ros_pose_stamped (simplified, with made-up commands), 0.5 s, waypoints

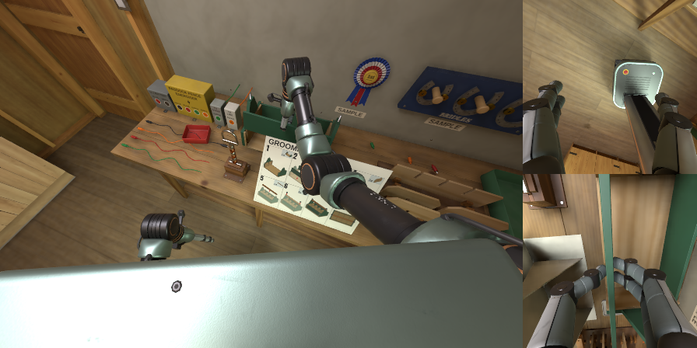R 647 -136 207, 6 0 -100, 91 -42 5, 3, tips 0 -11 145, 12 9 146, -12 9 146. L 251 255 28, 0 0 -100, 0 -100 0, 126, tips 0 75 145, 12 -74 147, -12 -74 147. Base. Camera 120 -4 741, 50 -3 -87, -6 -100 0
right_pose: {position: {x: 0.6469, y: -0.1355, z: 0.2067}, orientation: {x: 0.842, y: 0.538, z: 0.026, w: 0.015}}
right_gripper: {position: 0.0030}
right_thumb: {thumb_x: 0.0000, thumb_y: -0.0111, thumb_z: 0.1447}
right_index: {index_x: 0.0115, index_y: 0.0091, index_z: 0.1464}
right_middle: {middle_x: -0.0115, middle_y: 0.0091, middle_z: 0.1463}
left_pose: {position: {x: 0.2511, y: 0.2552, z: 0.0284}, orientation: {x: -1.000, y: 0.000, z: 0.000, w: 0.001}}
left_gripper: {position: 0.1261}
left_thumb: {thumb_x: 0.0000, thumb_y: 0.0751, thumb_z: 0.1455}
left_index: {index_x: 0.0115, index_y: -0.0741, index_z: 0.1465}
left_middle: {middle_x: -0.0115, middle_y: -0.0741, middle_z: 0.1465}
base: {forward: 0.0000, left: 0.0000, turn_left: 0.000}

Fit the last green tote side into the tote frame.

right_pose: {position: {x: 0.6467, y: -0.1362, z: 0.1901}, orientation: {x: 0.842, y: 0.538, z: 0.021, w: 0.021}}
right_gripper: {position: 0.0000}
right_thumb: {thumb_x: 0.0000, thumb_y: 0.0099, thumb_z: 0.1337}
right_index: {index_x: 0.0115, index_y: -0.0084, index_z: 0.1379}
right_middle: {middle_x: -0.0115, middle_y: -0.0084, middle_z: 0.1379}
left_pose: {position: {x: 0.2510, y: 0.2555, z: 0.0284}, orientation: {x: -1.000, y: 0.000, z: 0.000, w: 0.002}}
base: {forward: -0.0001, left: 0.0000, turn_left: 0.000}
